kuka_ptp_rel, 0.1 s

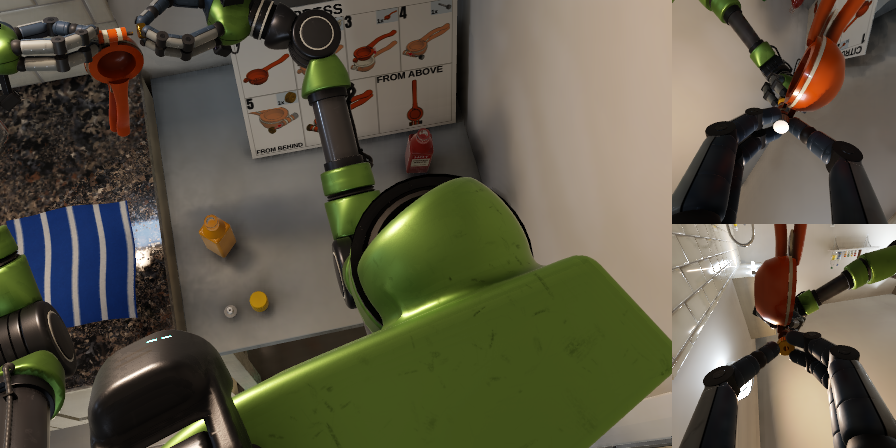R joints 24 14 95 93 -56 -157, 630 -216 484, 23 94 27, -97 25 -4, 8, tips 0 -13 144, 12 11 146, -12 12 146. L joints -14 43 78 47 -79 -123, 655 -138 507, -32 -92 -24, 87 -18 -45, 5, tips 0 12 145, 12 -11 145, -12 -9 146. Torso joints 819. Base. Camera 8 -57 1347, 26 -20 -94, -61 -79 0

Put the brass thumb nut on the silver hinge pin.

R: PTP_REL {A1 -0.28, A2 0.06, A3 -0.04, A4 -0.10, A5 0.27, A6 0.01}
R: GRIP(0.0)
L: GRIP(0.0)
